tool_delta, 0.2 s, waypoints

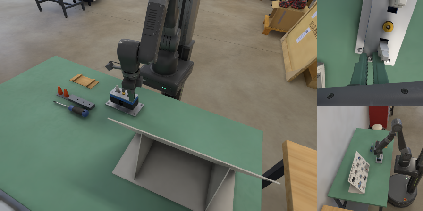R -82 521 551, 0 100 0, 14 0 99, 8. Base. Camera 612, 5 71 70, 100 -7 0

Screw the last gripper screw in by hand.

R499500500500500523492 B500500500
